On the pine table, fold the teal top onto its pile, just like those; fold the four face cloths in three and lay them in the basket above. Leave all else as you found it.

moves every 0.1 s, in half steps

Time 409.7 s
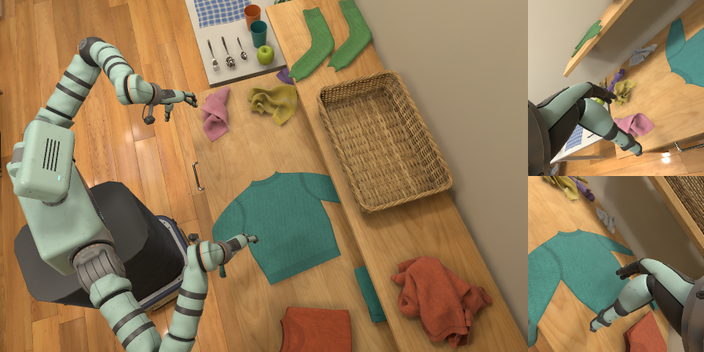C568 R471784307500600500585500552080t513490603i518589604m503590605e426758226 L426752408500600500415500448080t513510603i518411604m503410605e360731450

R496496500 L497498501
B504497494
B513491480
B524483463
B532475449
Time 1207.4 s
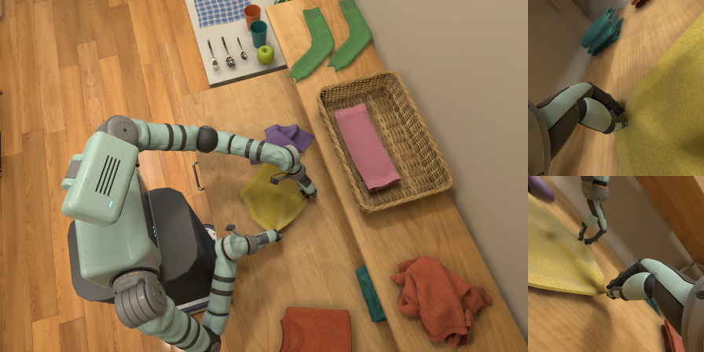C568 R499821322536593511588463529000t513539604i519544606m505539604e444806240 L527829364501600499419502558005t512471605i518452605m504455605e439787401

Lt501495500i500505500m500505500
Lt501494500i500506500m500505500
Lt501499500i500506499m500501500
Lt501497499m500502499
Lt502485495i499508497m500506497
Lt503476491i498513494m501509496
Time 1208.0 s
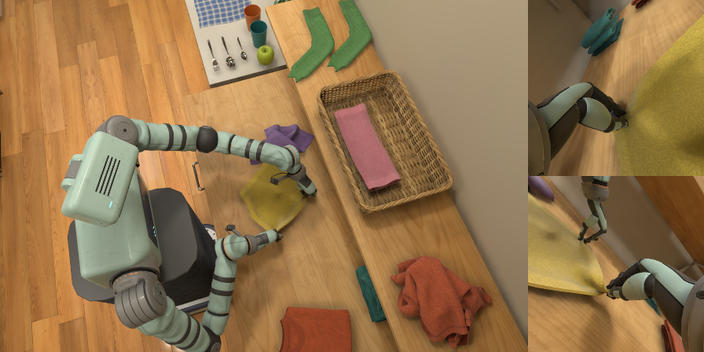C568 R499821322536593511588463529000t513539604i519544606m505539604e444806240 L527829364502600498419502558001t512471605i518458606m504457606e439787401

Lt504470487i498518491m501511494
hold
Li497517492
hold
L497504501
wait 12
R499492502 L496498505
R501488503499500502500 L493490506501500498500
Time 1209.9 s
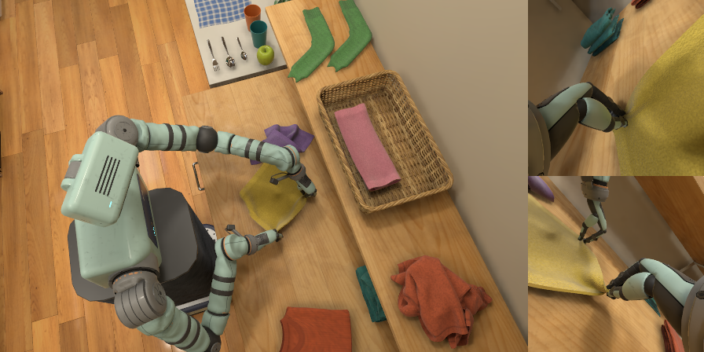C568 R499820322536593511588463529000t513539604i519544606m505539604e445806240 L527829364502600499419502558001t512471605i517458606m504457606e439787402

R501484503498500504500 L492480507499498497500
R501478503498500504500 L490470507497494497500
R504474502498500504500 L488464508495494496500
R505472503498498504500 L488462508496492494500
R509468504500498504500 L487458509498490495500
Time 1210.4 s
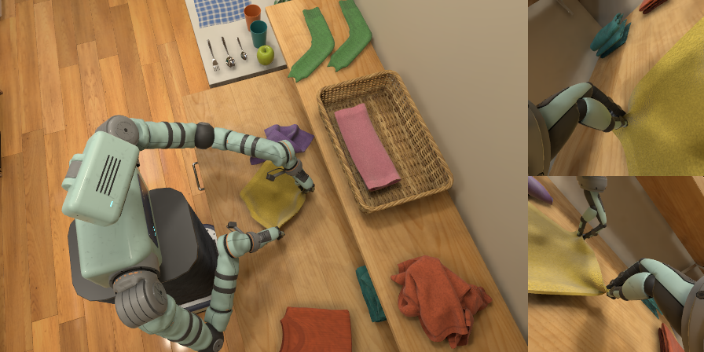C568 R500816323532594510589466529000t513539604i519544606m505539604e447806243 L525822366505600497417506555001t511471605i517458606m504457606e436788406

R511466505499498506500 L489454510498488495500
R513464506497498505500e526492521 L487454509496488494500
R513462506498498504500e528490520 L487456509495486496500
R513464506498498504500 L488456508495486496500
R511468505498498504500 L488460508498488495500
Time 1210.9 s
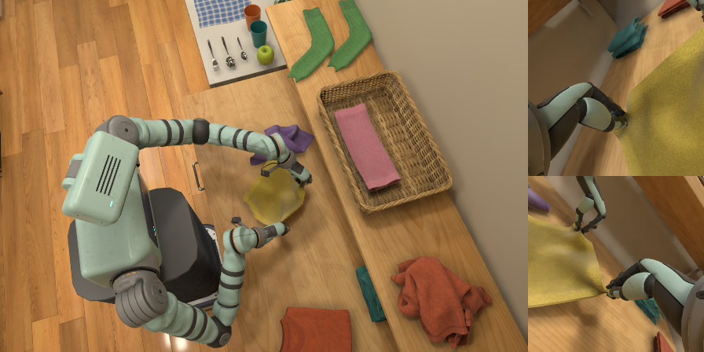C568 R504806324527596510590471532000t513539604i519544606m505539604e453805249 L522810368511599494411513543001t511471605i517458606m504457606e433789411

R505480503 L493476506
L497492501500498500500
hold
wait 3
R498498499
hold
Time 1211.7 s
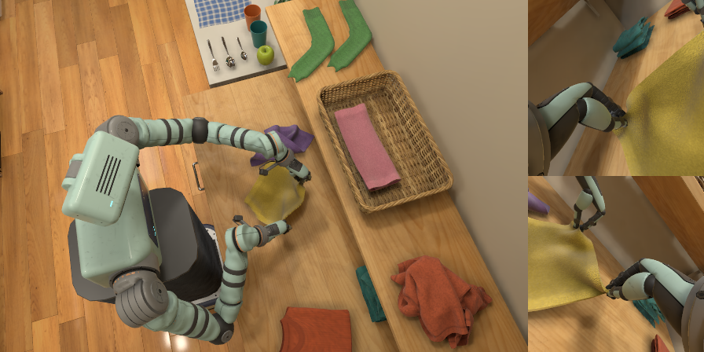C568 R505804325526596510590472533000t513539604i519544606m505539604e454805250 L522807369512599495409513540001t511471605i517458606m504457606e432789411

hold
R504484502499498502500 L494482504499496497500
R510468502 L490468508499490497500
R514458504499498502500 L488462512500488500500
R515456505 L488458512500488500500
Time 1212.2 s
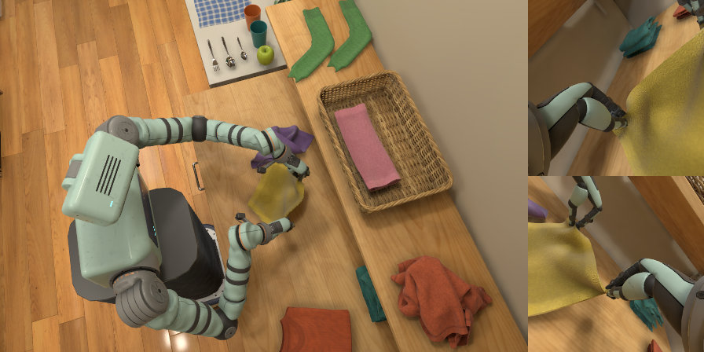C568 R508798325525596509590474534000t513539604i519544606m505539604e457803253 L520801371514599495407514534001t511471605i517458606m504457606e432788413

R517454506 L487454514499486497500e503496503
R517450506499498502500 L487450514499484497500
R519446507e535476529 L485448513501482498500
R521446507499498502500 L485446513501482498500
R522446506497498501500 L485444513499482497500
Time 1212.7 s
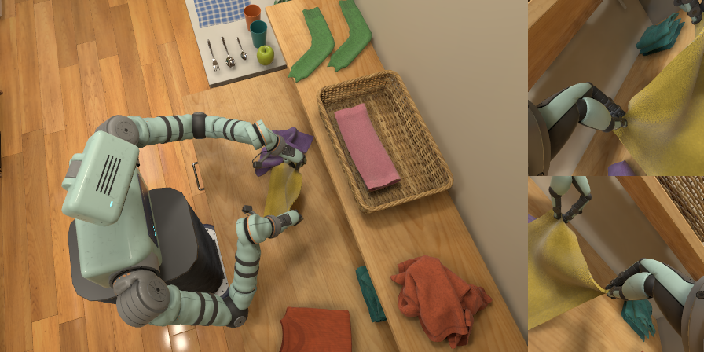C568 R513784327522597509590476536000t513539604i519544606m505539604e465798262 L517787375517599497403517518001t511471605i517458606m504457606e433786414

R522444506 L483444514499482497500
R521444507500498500500 L483446514499482497500
R521446507500498500500 L485446513499480497500
R521448507500498500500 L484448510502480496500
R518448508500498500500 L484450510502482496500
